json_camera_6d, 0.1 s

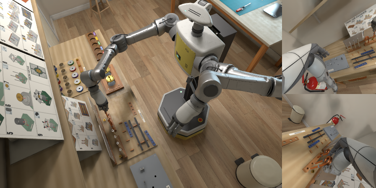R -242 90 1171, -7 62 78, 62 64 -45, 20, tips 14 24 134, 17 72 136, 7 49 68, -11 47 61. L 174 127 815, 8 51 86, 77 -57 27, 104, tips 9 10 133, 25 -112 135, 6 -113 136, -11 -113 131. Base. Camera 2061, -8 -51 -85
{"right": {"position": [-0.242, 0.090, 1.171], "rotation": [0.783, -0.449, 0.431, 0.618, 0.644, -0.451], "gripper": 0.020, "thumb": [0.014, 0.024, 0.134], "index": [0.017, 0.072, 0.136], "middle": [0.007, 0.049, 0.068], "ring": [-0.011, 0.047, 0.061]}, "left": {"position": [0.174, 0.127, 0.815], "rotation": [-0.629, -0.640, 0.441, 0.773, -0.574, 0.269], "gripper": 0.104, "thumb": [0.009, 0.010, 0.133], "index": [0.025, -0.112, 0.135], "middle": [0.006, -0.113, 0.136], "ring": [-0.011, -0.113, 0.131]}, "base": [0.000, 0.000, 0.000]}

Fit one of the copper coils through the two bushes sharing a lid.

{"right": {"position": [-0.244, 0.065, 1.170], "rotation": [0.777, -0.455, 0.434, 0.625, 0.639, -0.448], "gripper": 0.005, "thumb": [0.015, 0.037, 0.132], "index": [0.018, 0.061, 0.133], "middle": [0.007, 0.049, 0.069], "ring": [-0.012, 0.046, 0.061]}, "left": {"position": [0.174, 0.127, 0.815], "rotation": [-0.629, -0.640, 0.442, 0.773, -0.574, 0.270], "gripper": 0.104, "thumb": [0.009, 0.010, 0.134], "index": [0.025, -0.112, 0.135], "middle": [0.007, -0.112, 0.135], "ring": [-0.011, -0.113, 0.131]}, "base": [0.000, 0.000, 0.000]}
